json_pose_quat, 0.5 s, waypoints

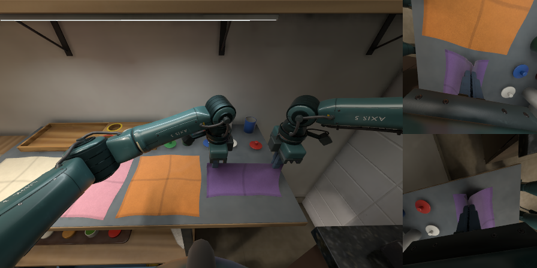R 463 -245 87, 8 0 -100, -100 -1 -8, 2. L 467 -46 86, 9 0 -100, 100 1 9, 2. Base. Head 0 38. Camera 116 0 482, 79 0 -61, 0 -100 0
{"right": {"position": [0.463, -0.245, 0.087], "rotation": [0.027, -0.708, 0.705, -0.030], "gripper": 0.002}, "left": {"position": [0.467, -0.046, 0.086], "rotation": [0.031, 0.703, 0.710, 0.029], "gripper": 0.002}, "base": [0.000, 0.000, 0.000], "head": [-0.001, 0.662]}

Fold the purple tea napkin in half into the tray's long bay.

{"right": {"position": [0.470, -0.208, 0.134], "rotation": [0.098, -0.704, 0.696, -0.102], "gripper": 0.000}, "left": {"position": [0.472, -0.009, 0.132], "rotation": [0.102, 0.695, 0.704, 0.106], "gripper": 0.000}}
